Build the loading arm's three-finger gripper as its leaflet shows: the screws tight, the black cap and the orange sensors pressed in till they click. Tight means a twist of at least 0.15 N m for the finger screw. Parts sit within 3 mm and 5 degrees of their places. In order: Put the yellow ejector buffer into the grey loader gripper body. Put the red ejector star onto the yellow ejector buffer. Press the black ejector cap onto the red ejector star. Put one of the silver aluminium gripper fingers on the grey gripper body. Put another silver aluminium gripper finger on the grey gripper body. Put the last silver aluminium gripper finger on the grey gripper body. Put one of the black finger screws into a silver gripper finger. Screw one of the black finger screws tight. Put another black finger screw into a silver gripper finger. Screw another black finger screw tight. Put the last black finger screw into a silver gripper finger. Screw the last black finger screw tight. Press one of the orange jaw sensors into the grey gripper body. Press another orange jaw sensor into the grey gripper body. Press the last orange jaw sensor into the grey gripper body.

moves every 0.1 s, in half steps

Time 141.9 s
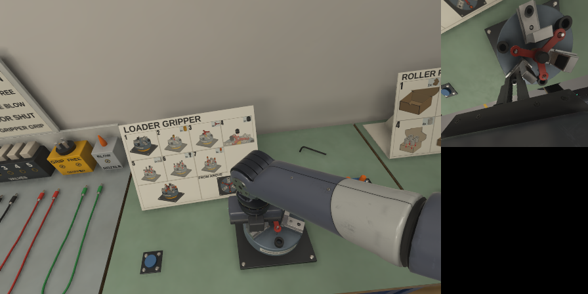C546 R507640309500600500600500491012e558540255

R501498499500612500500
R503498500500612500500
R503498500500614500500
R503498500501614499500
R501498499501612499500
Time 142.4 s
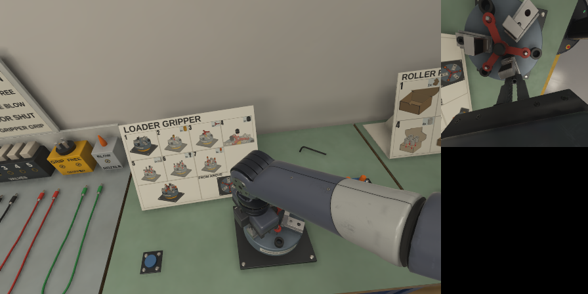C546 R507640309500600500551500414012e558540256

R501498499500612500500
R501498499501614501500
R503498500501614501500
R503498500500612500500
R503498500500612500500
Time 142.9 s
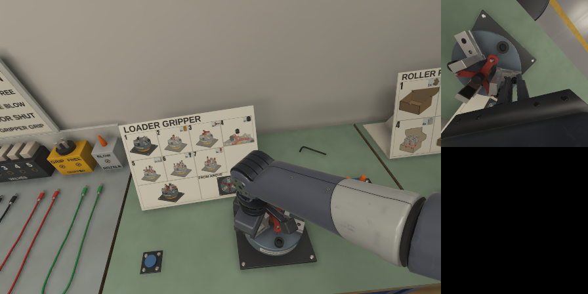C546 R507640309500600500442500419012e557540256

R501498499500614500500
R501498499500614500500
R501498499501612499500
R501498499503612500500
R501498499501612501500
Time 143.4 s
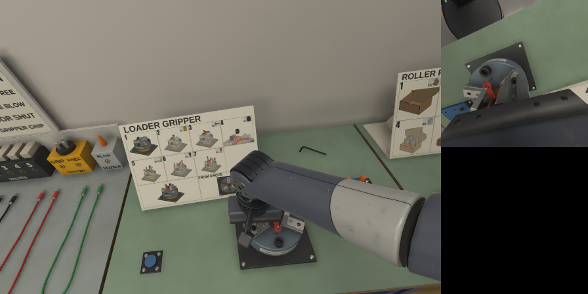C546 R507641309500600500400500501012e557540255

R501498499501612501500
R503498500500614500500
R501498499500612500500
R501498499500612500500
R501498499501612501500
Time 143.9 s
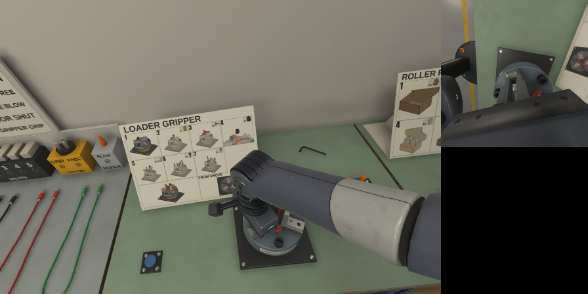C546 R507641309500600500460500592012e557540256

R501498499501614501500
R501496499500612500500
R501496499500612500500
R501496499501604499500
R503496500501566499500
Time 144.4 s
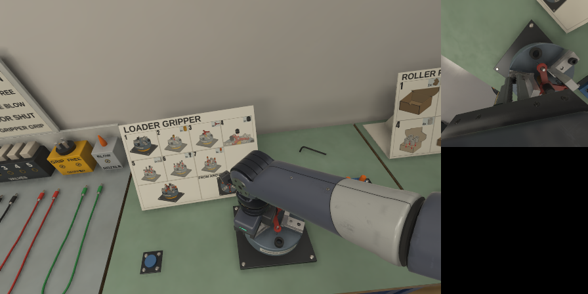C546 R507641309500600500555500584012e557540256

R501496499500524500500
hold
hold
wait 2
R501496499501452501510
R501496499501406501505
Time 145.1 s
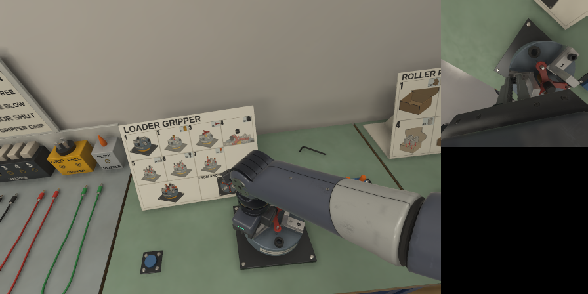C546 R507640309500600500547500588017e557540255

R504498499500388500500
R504500499499388499500
R504500499499388499500
R501500499499386501500
R501498499499386501500
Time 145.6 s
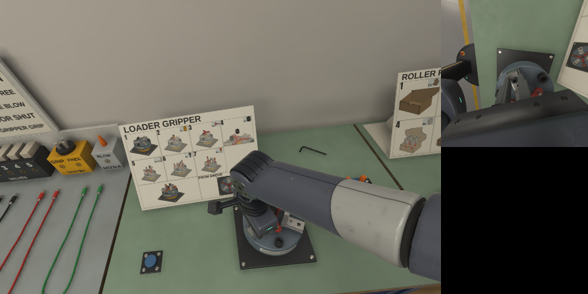C546 R507640309500600500447500585017e557540255

R503498500500388500500
R503498500500390500500
R501500499500388500500
R501498499500388500500
R503498497499388499500
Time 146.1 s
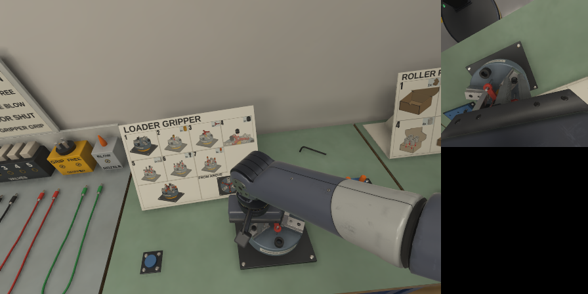C546 R507640309500600500400500507017e558540255

R504498499497386500500
R503500500499388501500
R503500500500388500500
R501498499500386500500
R501498499500388500500
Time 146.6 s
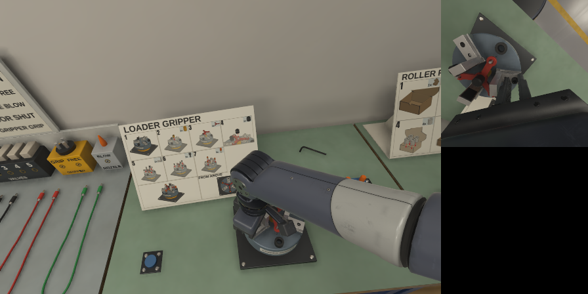C546 R507640309500600500455500411017e558540255

R503498500500390500500
R501498499500386500500
R501498499500386500500
R501498499500388500500
R503498500500388500500
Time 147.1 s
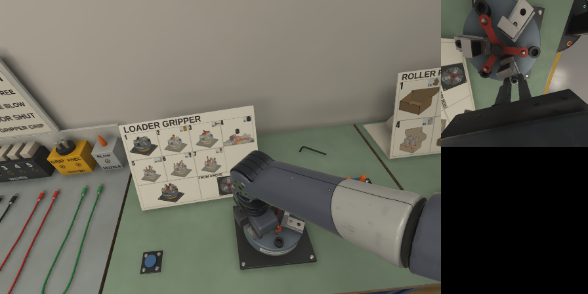C546 R507640309500600500545500411017e558540255

R503500500499388501500
R503500500499388501500
R503498497500388500500
R503498497500388500500
R501498499500386500500
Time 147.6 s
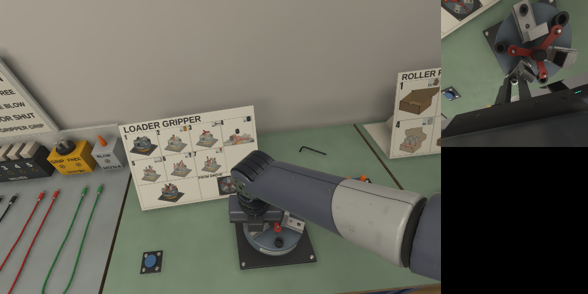C546 R507640309500600500600500506017e558540255

R503498500500402500483
R503498500500482500500
R501500499500566500500
R501498499500604500500
R503498500500612500500
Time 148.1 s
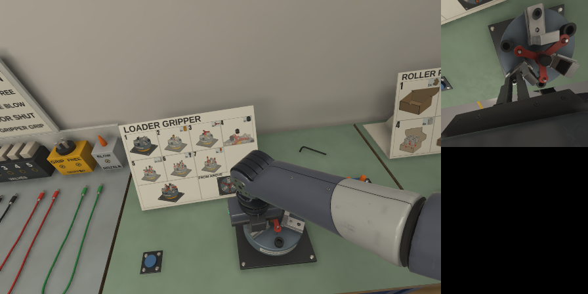C546 R507640309500600500599500512012e557540256

R503498500503614500500
R503498500501612499500
R503498500500612500500
R503498500500612500500
R503498500500614500500
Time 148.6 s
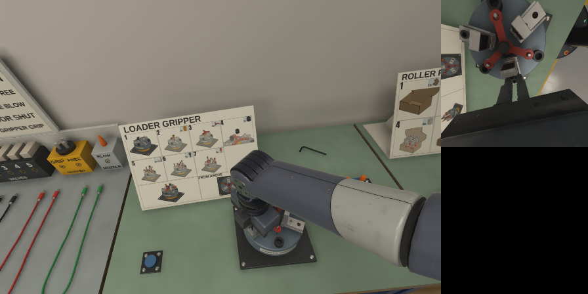C546 R507640309500600500551500414012e558540256

R503498500501612499500
R503498500501612499500
R501498499501612501500
R501498499501612501500
R501498499500614500500
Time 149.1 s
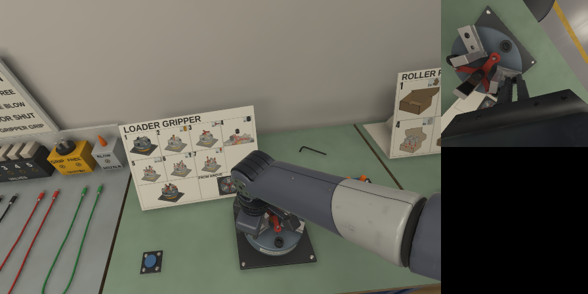C546 R507640309500600500450500413012e558540255

R503498500500612500500
R503498500500612500500
R503498500501612499500
R501498499501614499500
R501498499501614501500
